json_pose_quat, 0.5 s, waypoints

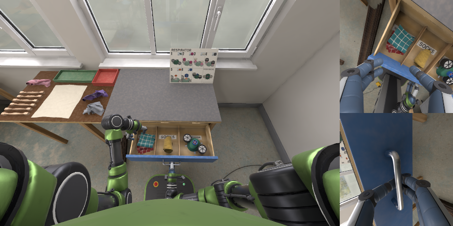R 267 -15 668, 83 -2 -56, -56 1 -83, 0, tips 0 -3 141, 12 3 145, -12 3 145. L 398 202 882, 1 0 -100, 40 -92 0, 56, tips 0 37 145, 12 -36 147, -12 -36 146. Base. Head 0 57. Camera 102 0 1601, 54 0 -84, 0 -100 0
{"right": {"position": [0.267, -0.015, 0.668], "rotation": [0.328, -0.619, 0.630, -0.335], "gripper": 0.000, "thumb": [0.000, -0.003, 0.141], "index": [0.012, 0.003, 0.145], "middle": [-0.012, 0.003, 0.145]}, "left": {"position": [0.398, 0.202, 0.882], "rotation": [0.000, 0.979, 0.203, 0.003], "gripper": 0.056, "thumb": [0.000, 0.037, 0.145], "index": [0.012, -0.036, 0.147], "middle": [-0.012, -0.036, 0.146]}, "base": [0.000, 0.000, 0.000], "head": [0.002, 0.999]}

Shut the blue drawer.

{"right": {"position": [0.275, -0.014, 0.670], "rotation": [0.326, -0.620, 0.632, -0.332], "thumb": [0.000, 0.010, 0.134], "index": [0.012, -0.013, 0.137], "middle": [-0.012, -0.010, 0.138]}, "left": {"rotation": [-0.001, 0.980, 0.200, 0.000], "gripper": 0.057, "thumb": [0.000, 0.039, 0.145], "middle": [-0.012, -0.036, 0.147]}}
